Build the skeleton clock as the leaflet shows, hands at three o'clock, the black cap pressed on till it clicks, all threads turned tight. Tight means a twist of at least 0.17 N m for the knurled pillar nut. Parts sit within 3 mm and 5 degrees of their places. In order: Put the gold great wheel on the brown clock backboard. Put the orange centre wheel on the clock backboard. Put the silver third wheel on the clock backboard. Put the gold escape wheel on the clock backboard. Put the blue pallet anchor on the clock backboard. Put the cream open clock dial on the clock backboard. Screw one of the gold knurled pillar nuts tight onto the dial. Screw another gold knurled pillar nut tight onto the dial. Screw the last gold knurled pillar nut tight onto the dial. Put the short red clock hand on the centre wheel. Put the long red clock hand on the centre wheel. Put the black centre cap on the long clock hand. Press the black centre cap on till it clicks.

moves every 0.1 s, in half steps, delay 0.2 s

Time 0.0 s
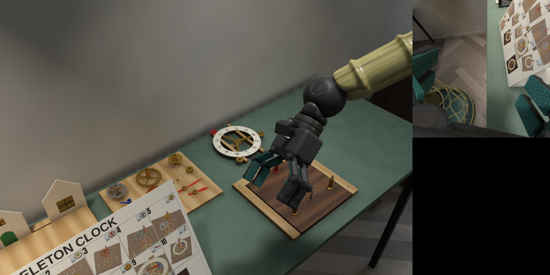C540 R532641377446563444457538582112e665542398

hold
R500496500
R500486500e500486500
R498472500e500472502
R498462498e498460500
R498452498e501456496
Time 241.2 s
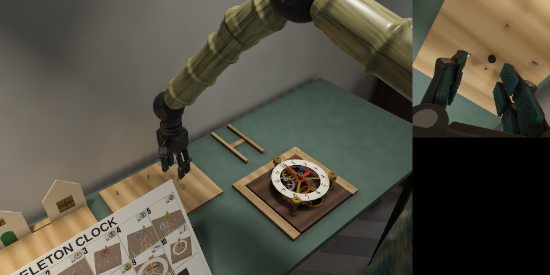C540 R475701457500600499416501555050e546555419

R502522501501512503500
R502510501502506501500
hold
R500500500500500500500
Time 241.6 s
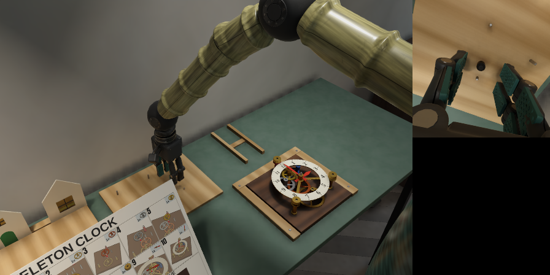C540 R470709457500600500429500570050e542562418

hold
R502502501500500500478
R502510501
R503522499
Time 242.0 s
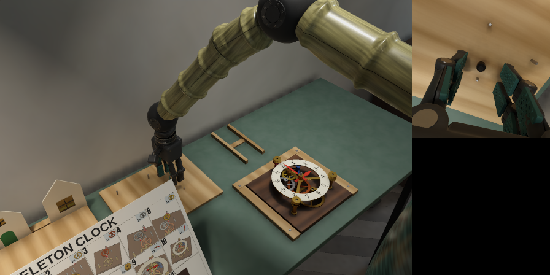C540 R470709457500600500429500571050e541562417

R500528500
R499526502
R500522500
R503518499
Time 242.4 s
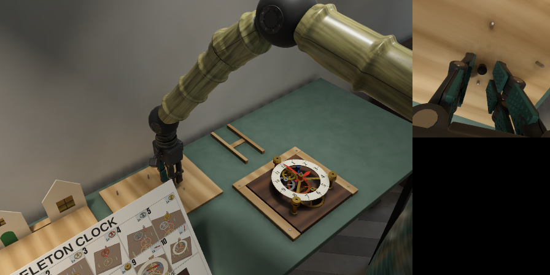C540 R471713457500600500429500571028e541565418

R501510498
R500502500
hold
R500498500500500500472
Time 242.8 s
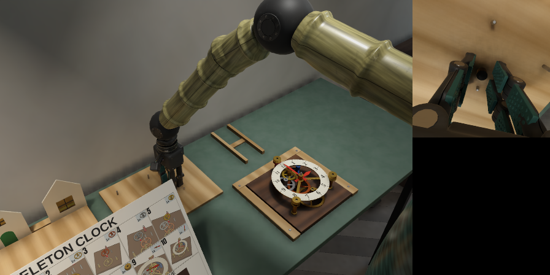C540 R471717458500600500430500571028e540569418

hold
hold
hold
hold
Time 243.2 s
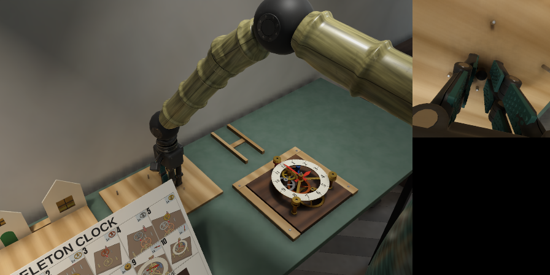C540 R471717458500600500429500571011e540569418

hold
R500480500
R503458499
R518436497e523440501
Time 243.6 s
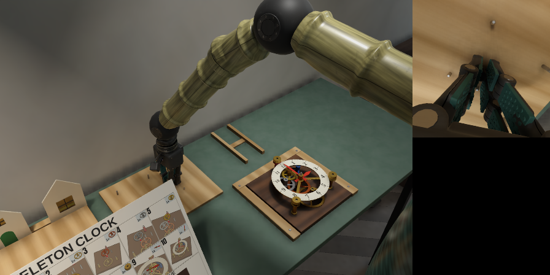C540 R471717458500600500429500571009e540569418

R539428496e534426505
R571442496e546420508
R595466493
R604478491
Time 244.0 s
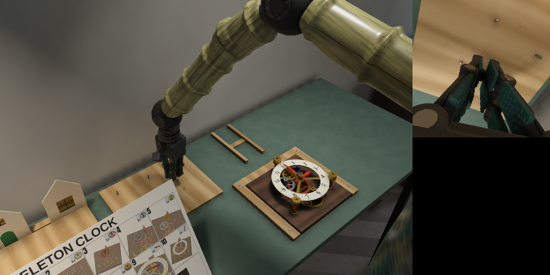C540 R475705457500600501430499571009e544556418

R606480490
R608480491
R608480491e558450515
R607480493
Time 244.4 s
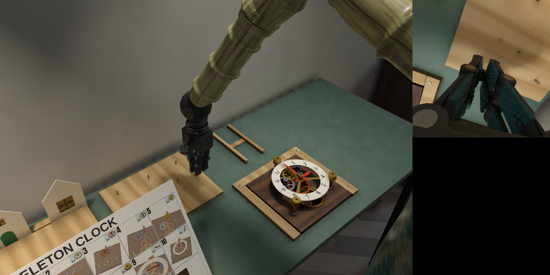C540 R496699456499600501429499571009e555541420

R607482493
R606482492
R604480492
R604480492
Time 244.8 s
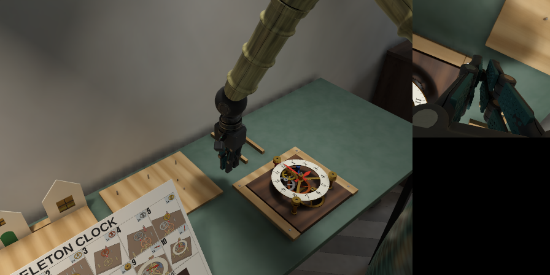C540 R517695454499600501429499571009e567530422

R606480490
R606482492e568466510
R604482492e570468510
R602482491e563470506
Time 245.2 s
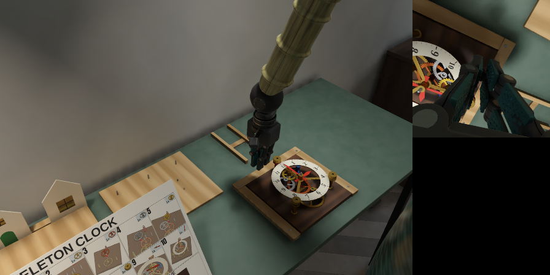C540 R543691452500600500429499571009e580521423

R595486493e556476503
R571508494e533496509
R547528496e508516515
R523534499e491524516
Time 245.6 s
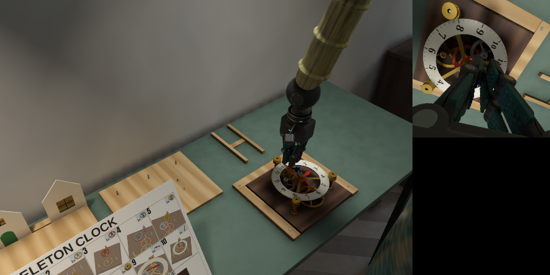C540 R566687451500600500429499571009e595514425

R504528499e486522512
R501518498e487514506
Re493506502
R500500500
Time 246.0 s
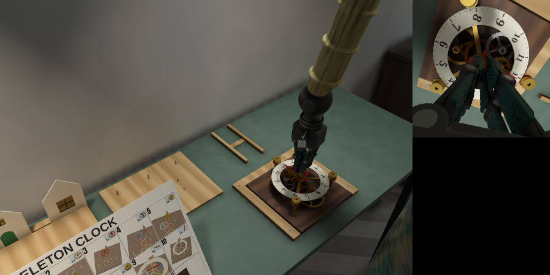C540 R572693451500600500429500571009e595519428

hold
hold
hold
R497508497
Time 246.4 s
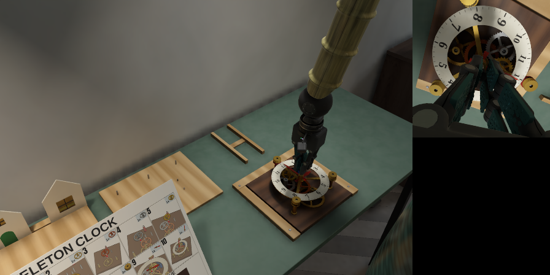C540 R572694451500600500429500571009e594519428

R495516496499502502500
R496520499
R500518500500500500500
R500516500
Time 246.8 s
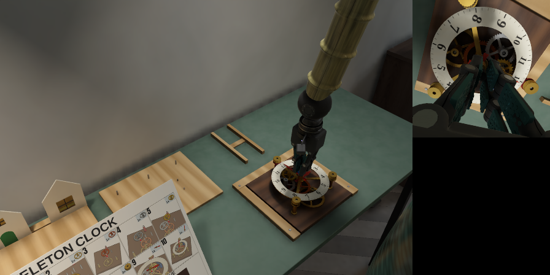C540 R572696450500600500430500571009e593521429

R501520498
R501528498
R501536498
R503542499
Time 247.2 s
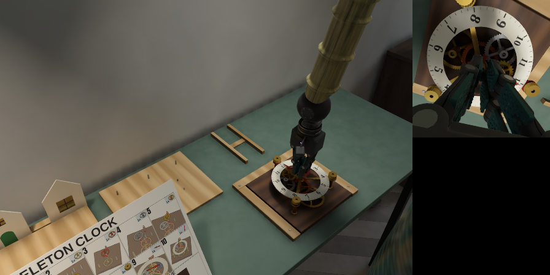C540 R571698450500600501430499571009e592522430

R503546499
R502542501
R502530501
hold
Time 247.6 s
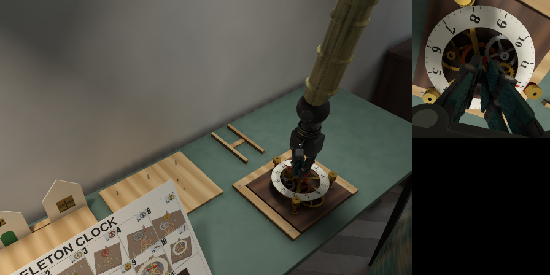C540 R571699450500600501430499571010e590525430

hold
R502518501
R502508501
R502502501
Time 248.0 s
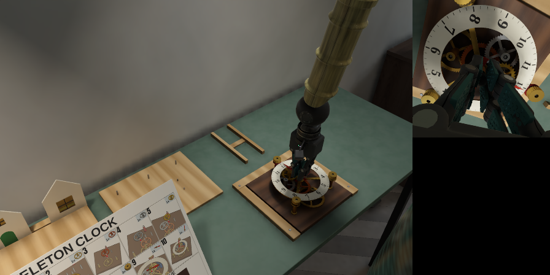C540 R571701450500600501430500571009e590525431

R502494501
hold
hold
hold
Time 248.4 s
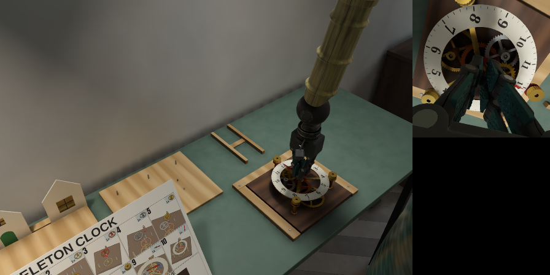C540 R572700450500600500430500571009e591524430

hold
R500488500
R501480498
hold
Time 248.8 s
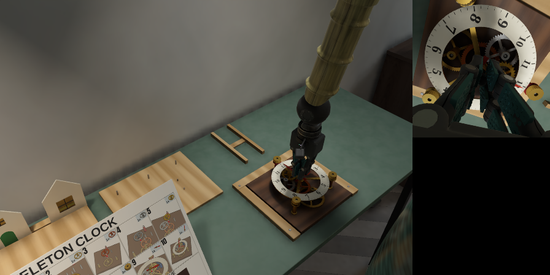C540 R572700450500600500430500571009e591524430

R498500499
R497510501
R499516502
R500518500
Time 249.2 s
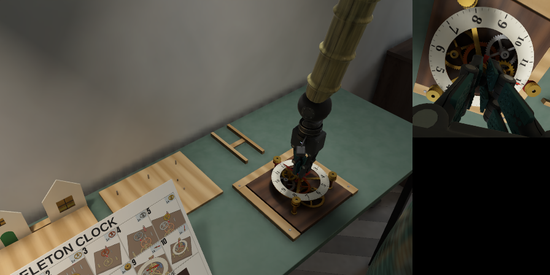C540 R572697450500600500430500571009e592522429

R501518498
R501518498
R500522500
R500530500
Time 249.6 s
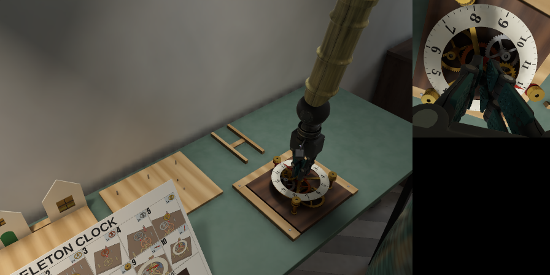C540 R572701450500600500430500571008e590525431

R500536500
R500538500
hold
hold
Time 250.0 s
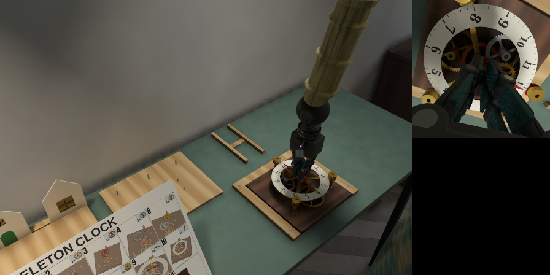C540 R572701450500600500430500571008e590525431

R500526500
R500514500
R500504500
R501496498
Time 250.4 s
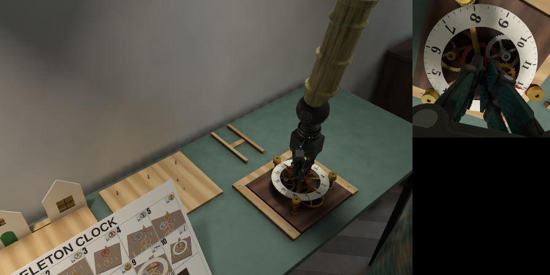C540 R572701450500600500430500571008e590525431

R501494498
hold
hold
hold
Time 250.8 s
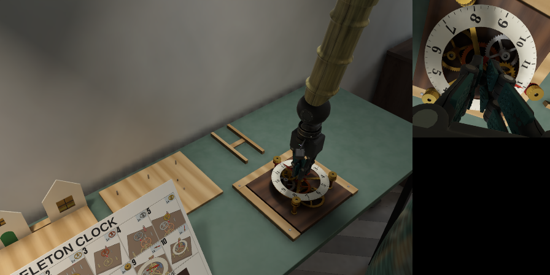C540 R572700450500600500430500571008e591524430

R500498500
R500496500
R498496499
hold
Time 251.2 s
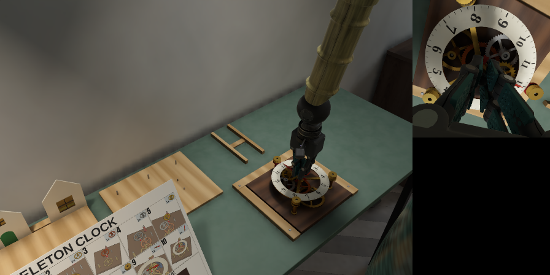C540 R572700450500600500430500571008e591524430

R500500500
hold
R501500498500500500517
hold
